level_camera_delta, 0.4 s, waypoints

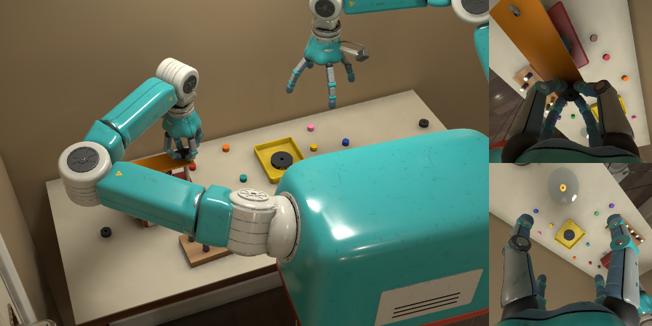R 168 925 1167, 0 100 0, -97 0 -26, 126, tips 0 -73 123, 72 0 123, 0 72 123, -72 0 123. L -142 1060 1086, 0 100 0, -58 0 81, 18, tips 0 16 122, 15 0 122, 0 -16 122, -16 0 121. Base. Camera 1230, 0 71 70, 100 0 0

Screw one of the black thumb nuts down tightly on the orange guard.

R500500500 L501499500500609500485t500482490i473500482m500526484r524500485 B500500500
